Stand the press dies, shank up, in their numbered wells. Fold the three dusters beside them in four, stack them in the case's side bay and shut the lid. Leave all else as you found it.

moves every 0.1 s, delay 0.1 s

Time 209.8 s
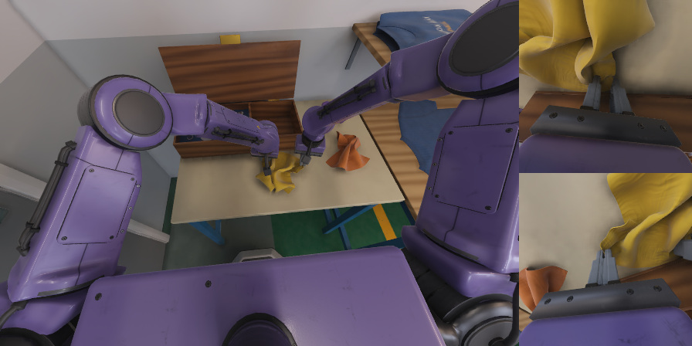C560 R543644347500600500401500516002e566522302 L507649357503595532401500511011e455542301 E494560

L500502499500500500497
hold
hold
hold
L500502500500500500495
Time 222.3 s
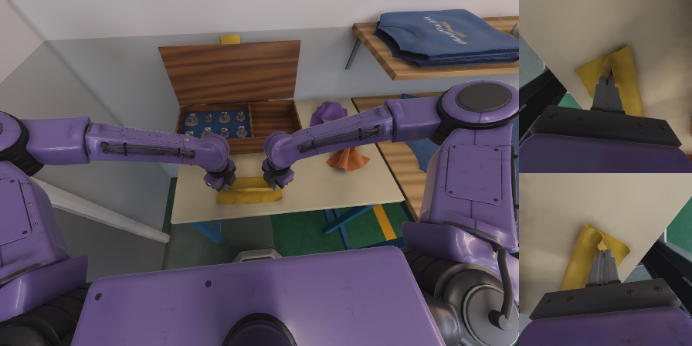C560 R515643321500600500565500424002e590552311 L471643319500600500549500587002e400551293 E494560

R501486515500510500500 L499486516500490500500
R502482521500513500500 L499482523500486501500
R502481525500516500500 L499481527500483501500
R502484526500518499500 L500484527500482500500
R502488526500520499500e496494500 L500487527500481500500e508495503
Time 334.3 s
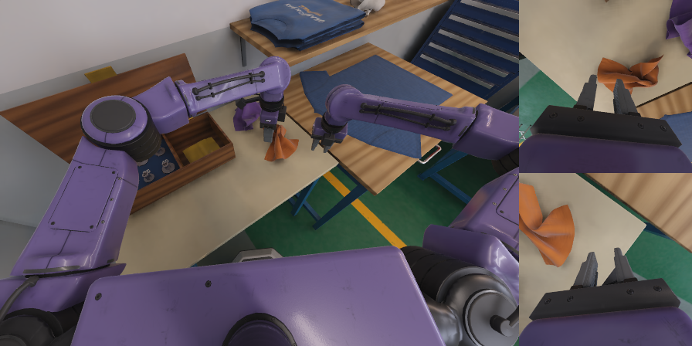C560 R555628352503599512597500476033e617556292 L509618358500600500518500598033e443556306 E494560

hold
hold
R500500500
hold
hold
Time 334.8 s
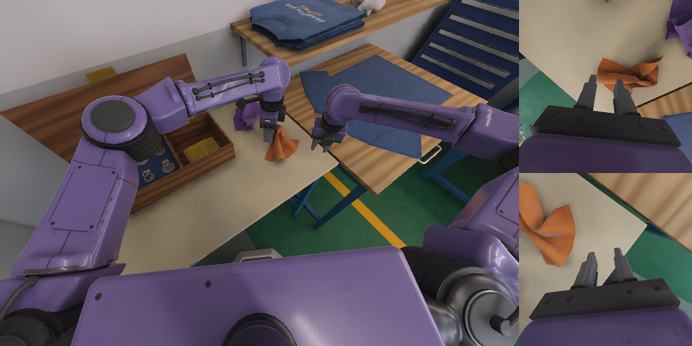C560 R555628352503599512597500476033e616556293 L509618358500600500518500598033e443556306 E494560

hold
L500505500500502500500
L499511501500504500500
L499521503500507500500
L499529505500509500500
L499535505500511500500
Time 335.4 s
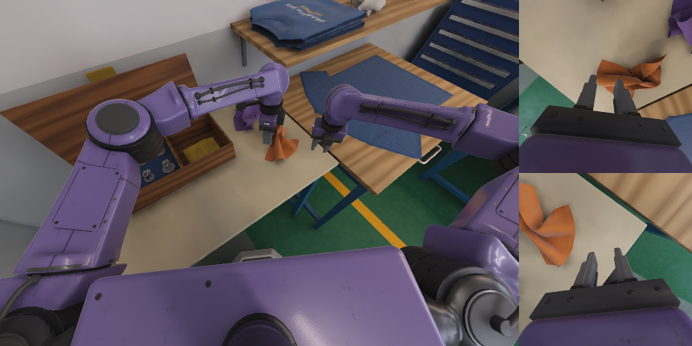C560 R555628352503599512597500476033e616556293 L509622359500600500524500597033e443558307 E494560

L499537505500512500500
L500537504500511500500e504524501
L502537502500508500500e506526501
L504536501
L505532499500502500500
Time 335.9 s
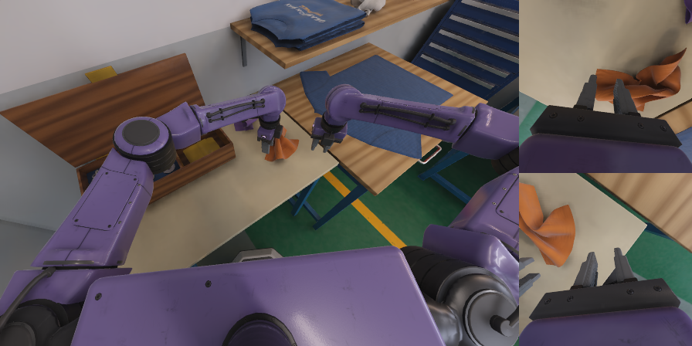C560 R555628352503599512597500476033e616556293 L509639360500600500539500592033e446568307 E494560

L504524499
L502516499
L500511500501500500500
L499509500
L500507500
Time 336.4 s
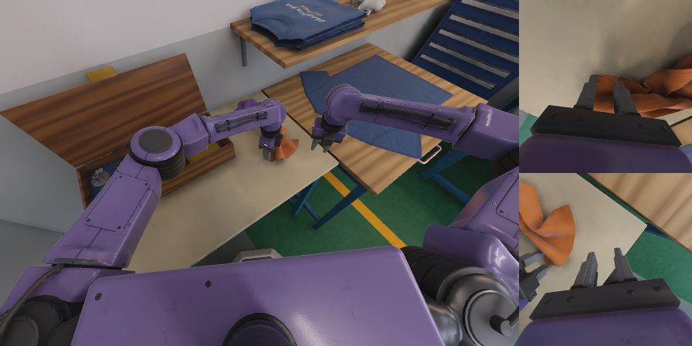C560 R555628352503599512597500476033e616556293 L510649360500600500540500592033e448574307 E494560

L500505500
L500503500
L500501500500500500497
hold
hold
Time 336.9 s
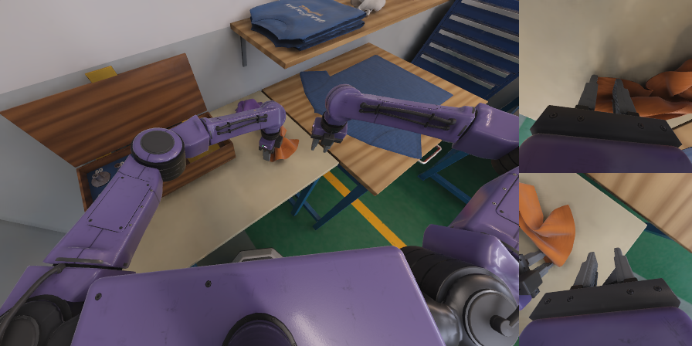C560 R555628352503599512597500476033e616556293 L510650360500600500540500592030e449575307 E494560

hold
hold
L499501500500500500490
L499501500500500500490
L499501500500500500494
hold
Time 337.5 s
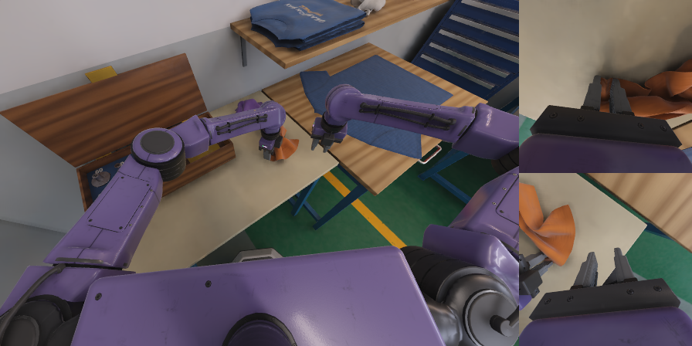C560 R555628352503599512597500476033e616556293 L510650360500600500540500592014e449575307 E494560

hold
L500501500500500500493
L500501500500500500493
L500501500500500500495
hold
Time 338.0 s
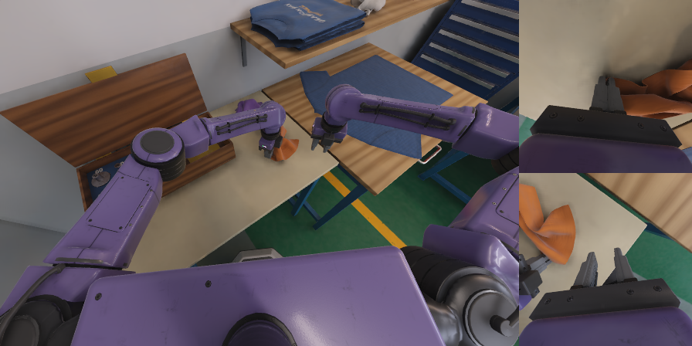C560 R555628352503599512597500476033e616556293 L510650360500600500540500592004e449575307 E494560

hold
hold
R498501504 L499500499500498500500
R495503509 L499498498500497500500
R491506517 L497494496500494500500
R488508523500499501500 L496491494500492500500
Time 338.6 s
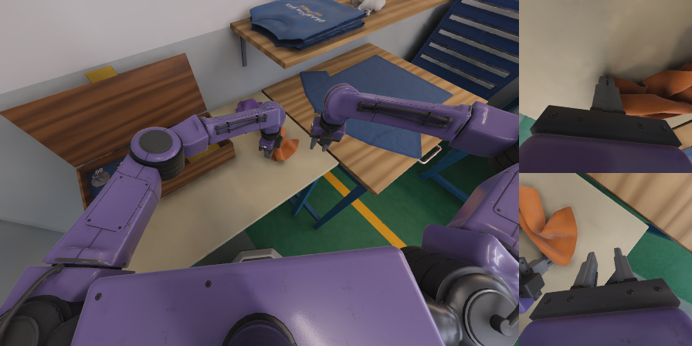C560 R554628354503599511597500476033e615556294 L510650360500600500537500593003e448574307 E494560

R486510526 L496490491500489500500
R486510526500499501500 L496491490500488500500e488493501
R487510523500498500500 L496493490499486500500e489493501
R488510520 L495494491499483500500e491493501
R488510519500497500500 L495495490499481500500
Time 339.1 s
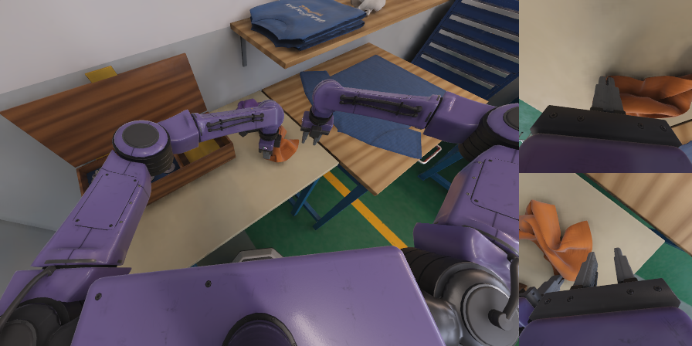C560 R549633365502599511598500478033e607556302 L508646356500600500520500598003e443571307 E494560

R488510519 L495495489500480500500
R488510519500497500500 L494495488500481500500
R488510519500498500500 L494496488500481501500
R489510518500497500500e483512512 L494496489500482500500
R490509516e485512510 L495497490500484500500
